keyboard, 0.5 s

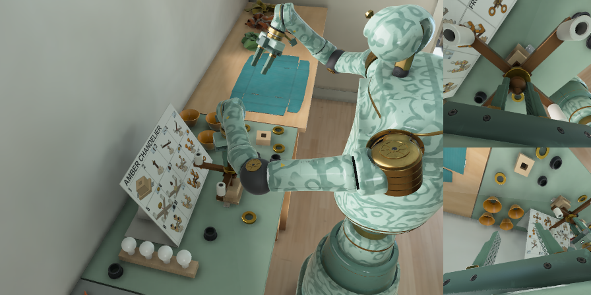R 124 724 1301, -43 88 -22, 46 0 -89, 64. L 8 888 950, -1 100 0, 98 1 22, 28. Base. Camera 1047, -2 66 76, 100 3 0

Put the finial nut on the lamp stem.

L> e24 z15
